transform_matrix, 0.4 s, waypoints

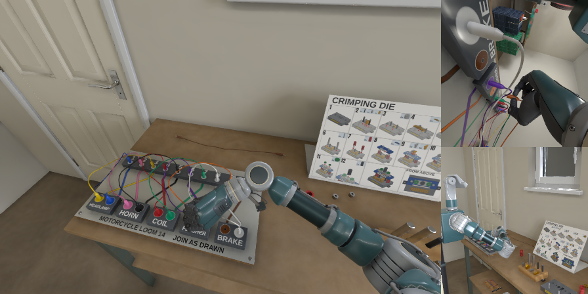R 357 172 939, 10 88 -46, -99 11 0, 0, tips 18 35 106, 19 54 109, 7 45 63, -10 43 56, -22 42 51. Base. Camera 133 18 1430, 70 18 -69, 24 -97 0
matrix: -0.050 -0.994 0.099 0.357 -0.459 0.111 0.882 0.172 -0.887 -0.001 -0.462 0.939; gripper: 0.000; thumb: 0.018 0.035 0.106; index: 0.019 0.054 0.109; middle: 0.007 0.045 0.063; ring: -0.010 0.043 0.056; little: -0.022 0.042 0.051
base: 0.000 0.000 0.000

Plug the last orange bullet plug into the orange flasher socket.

matrix: -0.067 -0.994 0.090 0.357 -0.454 0.110 0.884 0.174 -0.888 0.019 -0.459 0.915; thumb: 0.018 0.041 0.103; index: 0.020 0.048 0.105; middle: 0.007 0.045 0.064; ring: -0.011 0.042 0.056; little: -0.022 0.042 0.050
